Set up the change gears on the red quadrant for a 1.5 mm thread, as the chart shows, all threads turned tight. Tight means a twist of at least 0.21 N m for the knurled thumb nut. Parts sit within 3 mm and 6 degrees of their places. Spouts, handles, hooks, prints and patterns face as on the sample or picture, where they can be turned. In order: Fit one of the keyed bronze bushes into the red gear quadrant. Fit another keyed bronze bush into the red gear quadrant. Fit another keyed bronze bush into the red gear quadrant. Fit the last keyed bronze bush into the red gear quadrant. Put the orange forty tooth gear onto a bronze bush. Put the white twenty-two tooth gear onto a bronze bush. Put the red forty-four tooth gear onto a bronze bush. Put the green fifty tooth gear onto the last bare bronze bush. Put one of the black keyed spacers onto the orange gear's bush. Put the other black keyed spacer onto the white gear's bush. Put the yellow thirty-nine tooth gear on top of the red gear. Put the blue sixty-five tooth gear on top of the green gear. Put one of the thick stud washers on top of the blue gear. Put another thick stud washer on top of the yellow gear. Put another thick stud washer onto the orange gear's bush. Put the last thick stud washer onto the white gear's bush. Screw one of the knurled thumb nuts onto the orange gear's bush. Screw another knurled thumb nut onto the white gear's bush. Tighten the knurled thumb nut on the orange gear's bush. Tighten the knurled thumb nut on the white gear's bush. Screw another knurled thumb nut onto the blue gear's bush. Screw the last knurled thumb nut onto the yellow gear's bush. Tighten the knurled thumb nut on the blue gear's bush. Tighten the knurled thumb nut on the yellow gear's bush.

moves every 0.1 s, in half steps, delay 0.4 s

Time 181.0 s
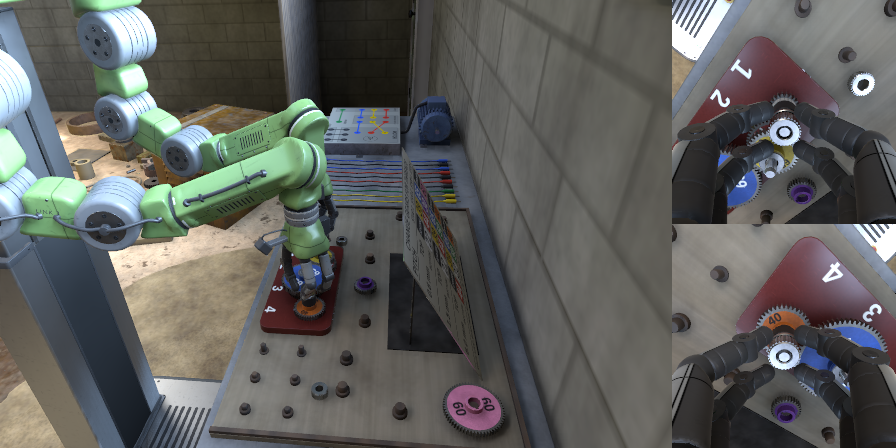C532 R483641422500600500443500582016t518484647i518516647m482516647r482484647e407592412 L483641468500600500584500555016t518516647i518484647m482484646r482516647e414601495

R497498499500382500500e503498501 L497498499500380500500
R497498499500382500500t500503500i500497500m500497500r500503500 L498498501500380500500t500497500i500503500m500502500r500497500
R498498501499382498500t500505500i500495500m500495500r500505500 L498500501500380500500t500495500i500505500m500504500r500495500
R498498501500380500500t500505500i500495500m500495500r500505500 L498498501499380498500t500495500i500505500r500495500
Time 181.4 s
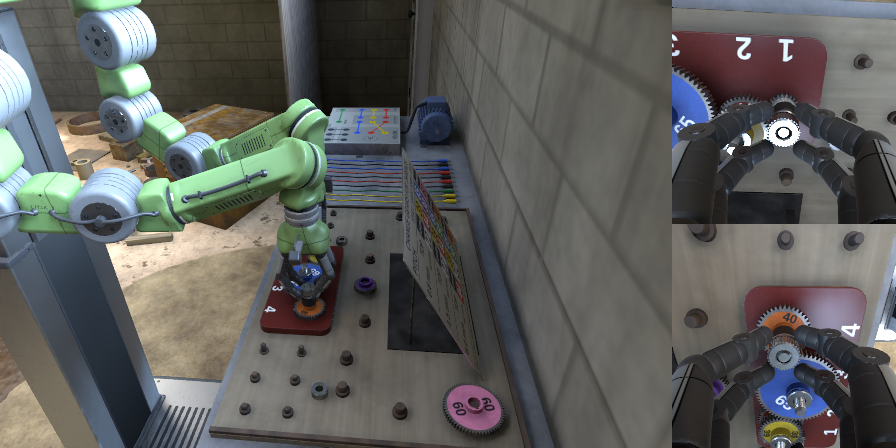C532 R483641422500600500400500497016t518484647i518516647m482516647r482484647e406588412 L483641468500600500498500600016t518516647i518484647m482484646r482516647e416606495

R498500501500380500500t500505500i500495500m500495500r500505500 L496498502499380498500t500495500i500505500m500504501r500495500
R497498499500398500500t500505500i500495500m500494500r500505500 L498498501500396500500t500495500i500505500m500504501r500495500
R497498499500478500500t500505500i500495500m500499500r500505500 L498500501500478500500t500499500i500505500m500505500r500495500
R498498501500568500500t500499500i500499500m500501500r500503500 L498500501500568500500i500499500m500506500r500498500
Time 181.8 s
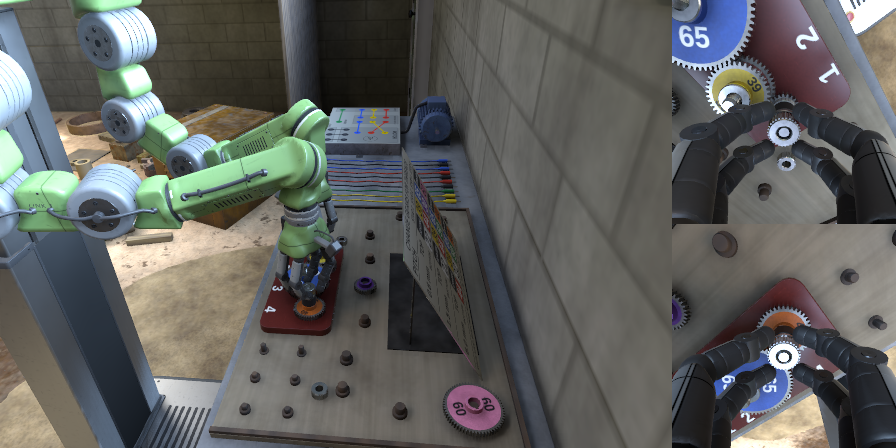C532 R483641422500600500438500421011t518487647i518514647m482514647r482486647e406587412 L483641468500600501421500562011t518513647i518486647m482485646r482514647e416606494

R498498501500610500500t500511494i500485492m500485492r500515492 L498500501500612500500t500493497i500508496m500509496r500491496
R498500501499618498500t500520488i500473483m500471483r500526483 L498498501500620500500t500482491i500524487m500523487r500476487
R497498499499620498500t500528482i500462473m500461473r500536473 L497498499500620500500t500473484i500537476m500534476r500464475
R497496499500620500500m500466476r500533476 L497498499500620500500t499474483i500537474m500535474r500464474
